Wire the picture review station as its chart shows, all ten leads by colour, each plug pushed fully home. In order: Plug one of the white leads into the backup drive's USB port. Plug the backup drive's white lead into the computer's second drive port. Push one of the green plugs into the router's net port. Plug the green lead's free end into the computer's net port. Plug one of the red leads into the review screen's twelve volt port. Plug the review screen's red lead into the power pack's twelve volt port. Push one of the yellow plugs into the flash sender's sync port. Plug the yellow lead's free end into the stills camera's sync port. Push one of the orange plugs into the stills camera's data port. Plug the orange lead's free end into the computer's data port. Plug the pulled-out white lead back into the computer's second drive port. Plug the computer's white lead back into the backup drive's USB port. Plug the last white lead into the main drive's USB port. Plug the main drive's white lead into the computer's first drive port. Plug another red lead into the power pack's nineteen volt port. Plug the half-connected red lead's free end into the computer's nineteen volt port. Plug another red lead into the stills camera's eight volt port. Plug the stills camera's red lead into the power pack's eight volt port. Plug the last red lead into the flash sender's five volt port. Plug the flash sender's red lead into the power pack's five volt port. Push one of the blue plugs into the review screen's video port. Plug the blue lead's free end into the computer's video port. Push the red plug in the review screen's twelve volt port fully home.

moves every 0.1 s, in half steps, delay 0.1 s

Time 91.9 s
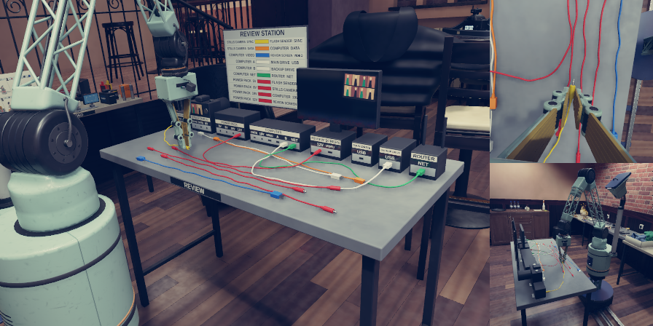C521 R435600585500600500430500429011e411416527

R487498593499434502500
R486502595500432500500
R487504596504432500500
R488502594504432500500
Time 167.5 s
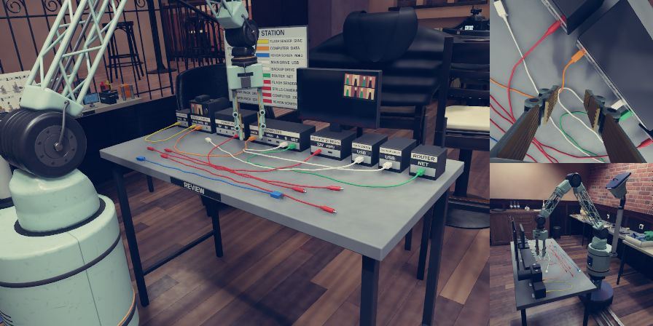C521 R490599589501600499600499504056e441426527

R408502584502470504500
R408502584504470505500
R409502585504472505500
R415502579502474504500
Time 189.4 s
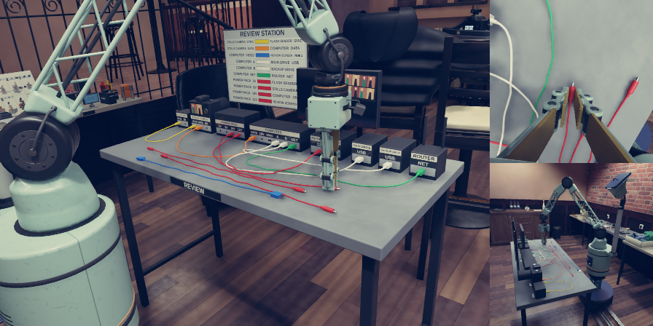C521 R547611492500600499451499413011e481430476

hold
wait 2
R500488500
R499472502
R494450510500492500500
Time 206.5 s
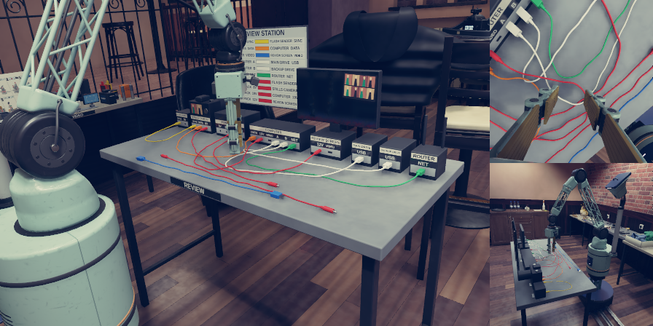C521 R486599548498600503479502402056e442414502

R557502390494538499500
R557502390494536499500
R554502395494534499500
R549502403495532497500
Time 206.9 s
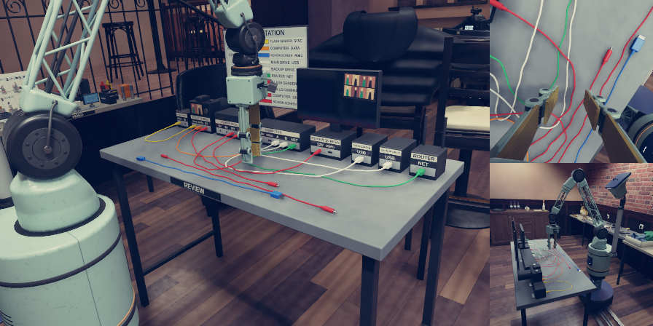C521 R498599524498600503453502412056e449413489

R544502419493528496500
R534500434492522497500
R524502454494516499500
R516502470494510499500
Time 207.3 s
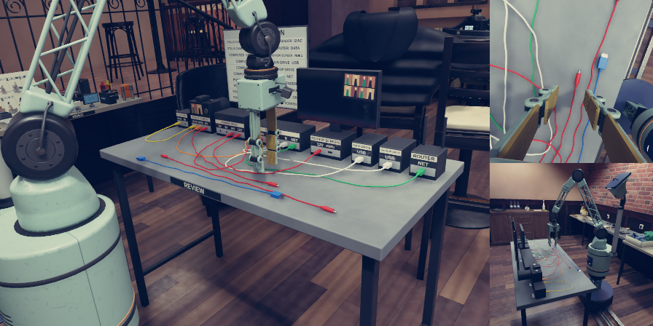C521 R506599508499600502437501422056e453413481

R510500485495506497500
R506500494497502498500
hold
hold
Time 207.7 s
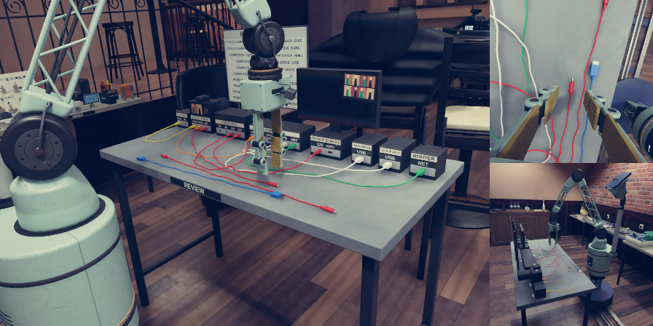C521 R507599505500600501434500425056e453413481

hold
R499514502498500499465
R499530502
R501542503500498500500
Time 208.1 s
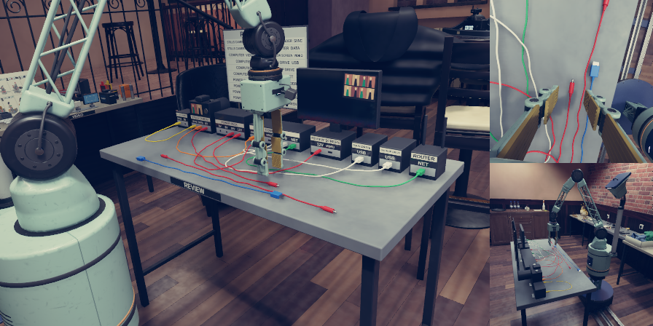C521 R507602505500600500434500425056e455415482

R500544500
R500538500
R498524499
R497512501
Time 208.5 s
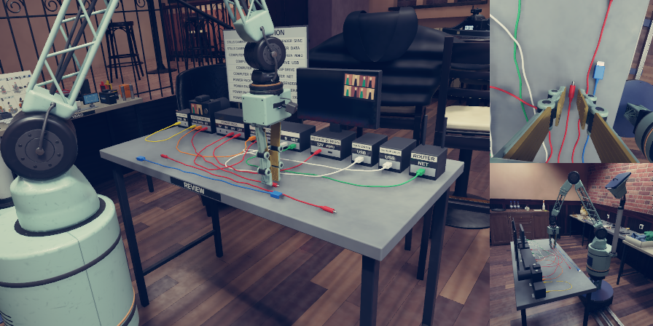C521 R507610505499600500435499424021e462419485

R500504500
hold
hold
R500500500500500500479
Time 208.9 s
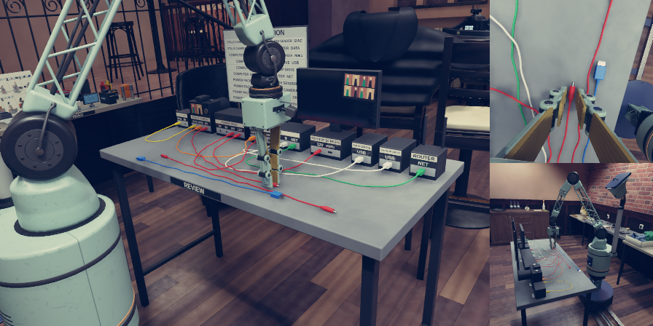C521 R507611505500600500435500424021e462419485

hold
hold
hold
hold
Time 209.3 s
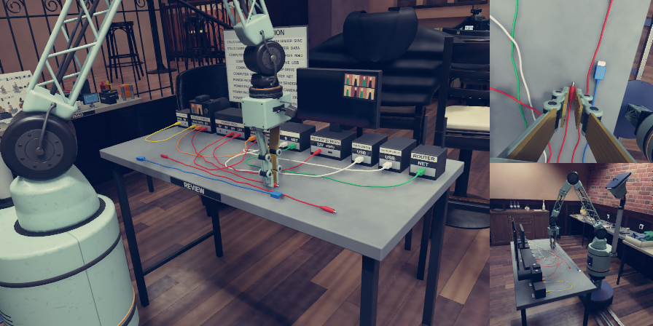C521 R507611505500600500435500424011e462419485

hold
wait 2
R499486502
R498470503
R494448513500492500500
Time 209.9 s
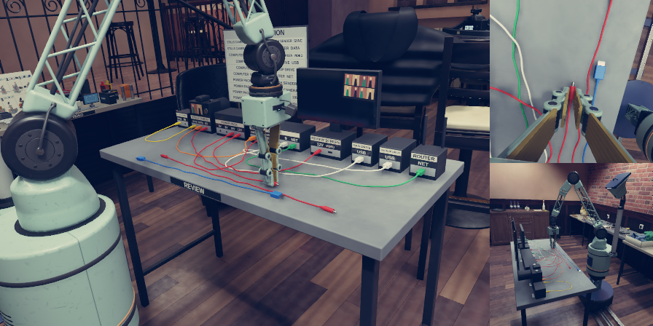C521 R507608506500600500435500424011e459417484

R489440529500480500500
R475454560499460502500
R465482589499442502500
R460498605499432502500
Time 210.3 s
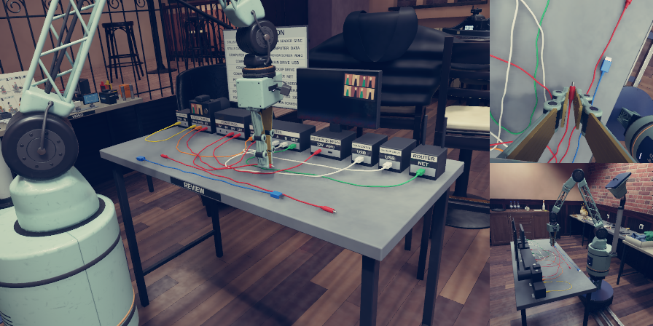C521 R502599518501600499459499409011e449413488

R455500606501428503500
R455502606505428503500
R456504607505430503500
R456502604505430503500
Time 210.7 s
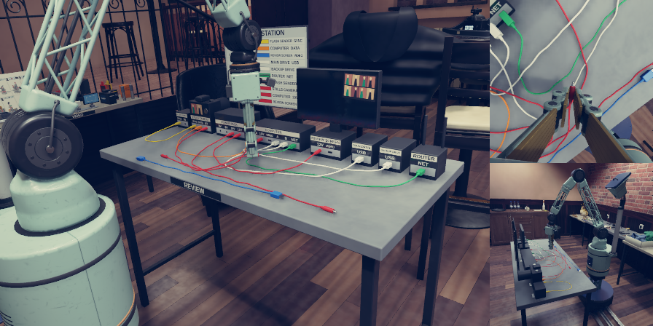C521 R493599540501600497511497401011e443415502

R456502604505430503500
R456502604504430505500
R458504606504434505500
R458502606505446503500
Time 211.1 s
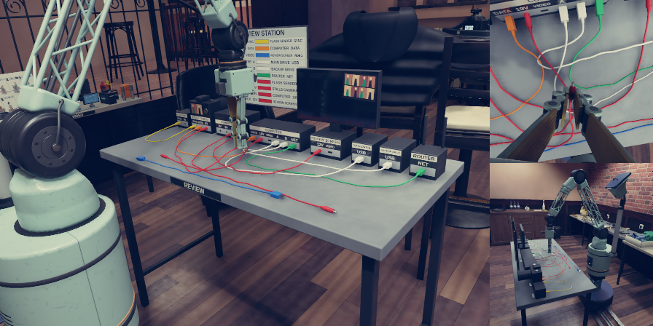C521 R484599563501600498559497419011e438418514

R458502606505462503500
R456504607505478503500
R458504606
R456502604
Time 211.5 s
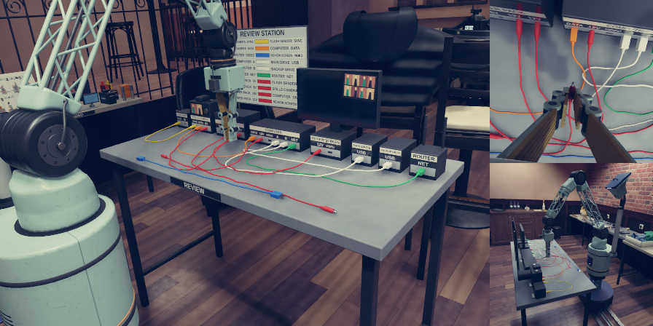C521 R474599586500600498573498432011e433422526

R456502604
R459504604
R463508604
R473514599
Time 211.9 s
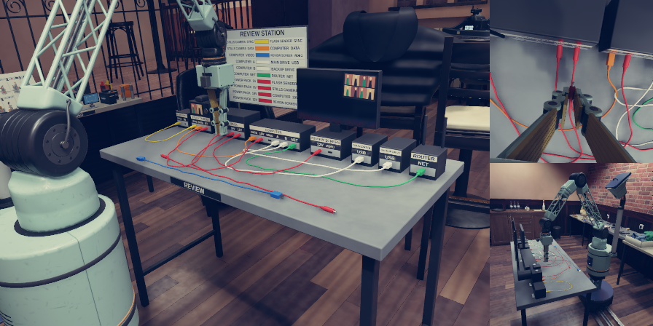C521 R465600608500600498573499432011e428428539

R483522591
R493528576504500500500
R501528559
R507524538
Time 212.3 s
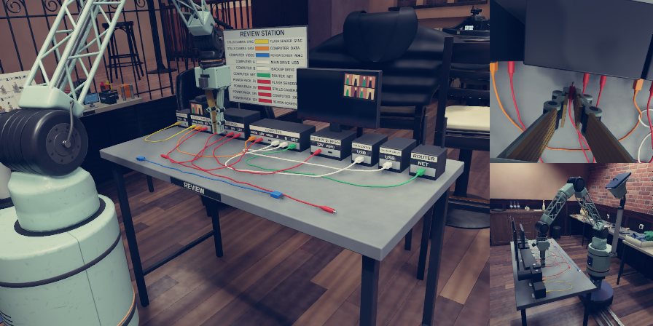C521 R463605625500600498573499432011e428437550

R507518519
R506510506
hold
hold
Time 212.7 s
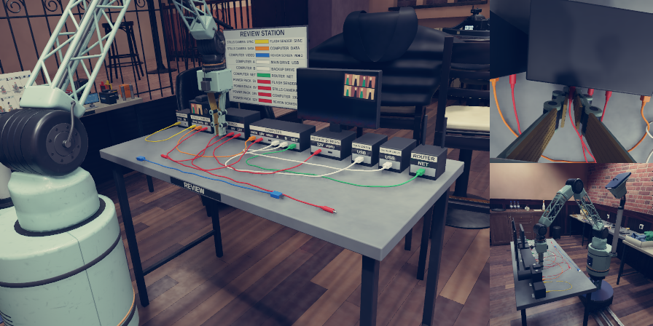C521 R464607627500600500573500432011e429438552

hold
R504500505
R506500509
R508500510
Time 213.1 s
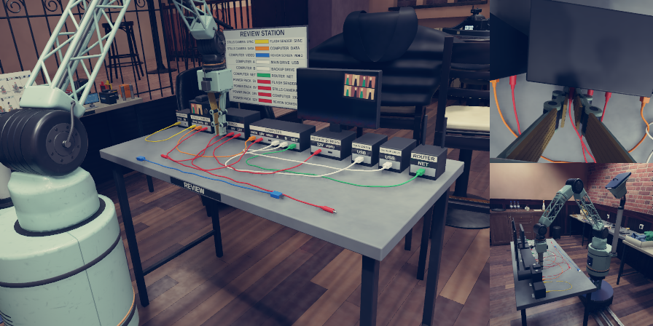C521 R465607628500600500573500432011e430439552

R510500511
R510500511
R511500512
R513500513
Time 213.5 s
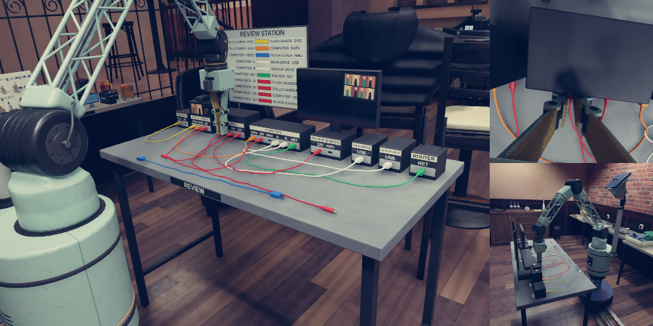C521 R466607629499600499573500432011e431441553

R514500516
hold
hold
R502502504
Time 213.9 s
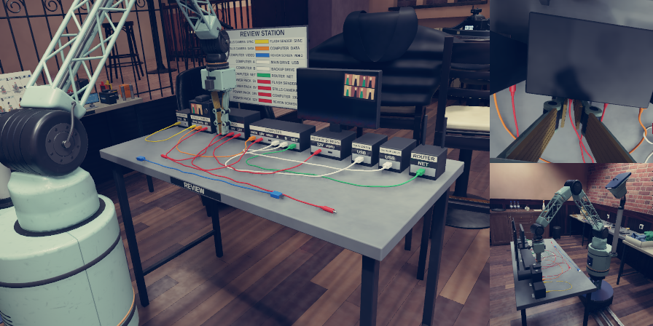C521 R467607630499600498573500432011e431441554

R497500498
R498500496
R498500496
hold
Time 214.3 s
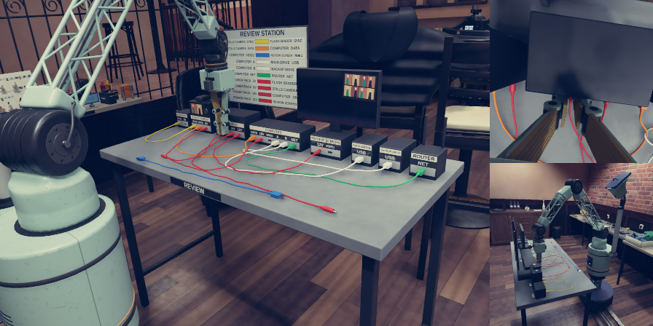C521 R467607630500600500573500432011e431440553

hold
R498500496500500500514
R498500496499500502508
hold
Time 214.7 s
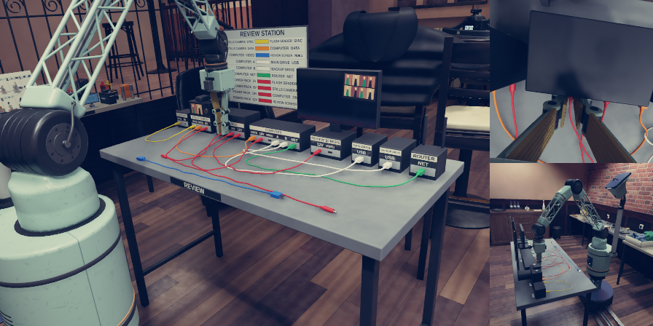C521 R467607630500600500573500432024e431440553

hold
hold
hold
R500494500
R498480499
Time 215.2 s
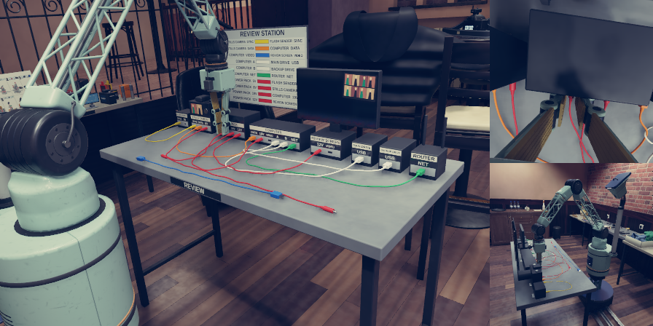C521 R467607630500600500573500432019e431440553

R486468489
R464460471
R442466450500486500537
R423484431500460500500
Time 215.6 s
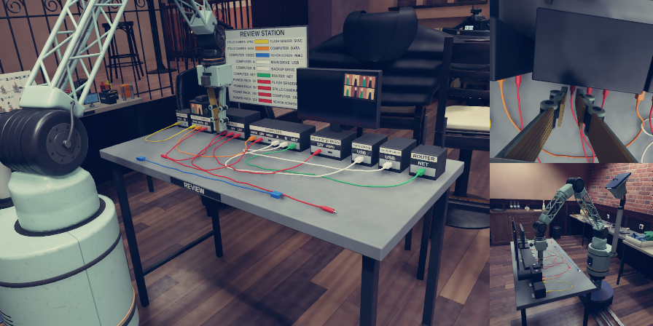C521 R462600625500600500574500433019e425432546

R416498424498440499500
R421500427497430501500
R425500432496424502500
R428502431496420502500
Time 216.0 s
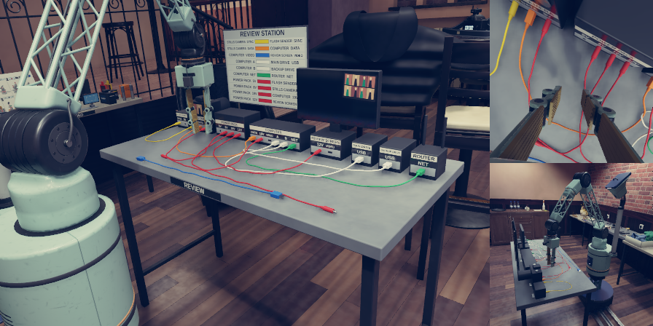C521 R444599610501600501596499472056e415423537

R425502432496420502500
R428500431496422502500
R432500436496426502500
R437500442496432502500
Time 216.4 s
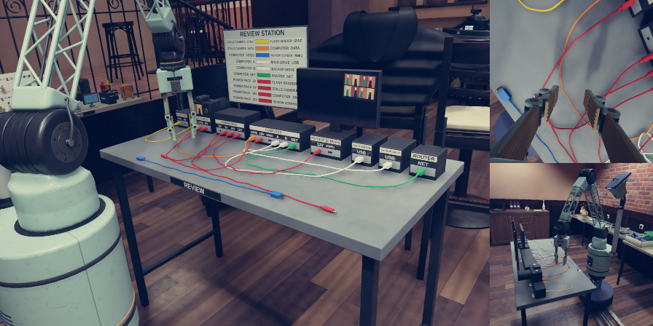C521 R428599594502600501595498532056e406416529

R447502453496442502500
R457502459495456504500
R469500471497468505500
R481500481498480503500
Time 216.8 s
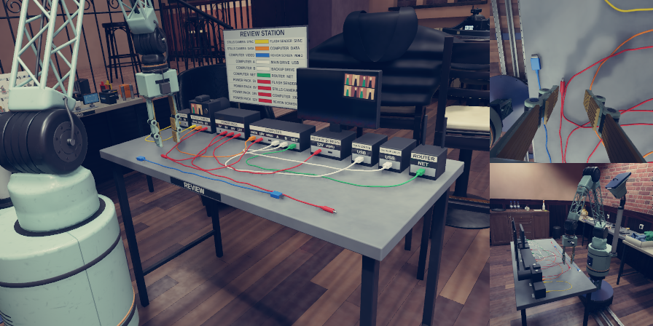C521 R417599584501600501575499566056e401413525

R491500492498490503500
R497502498
hold
R500500500500500500500
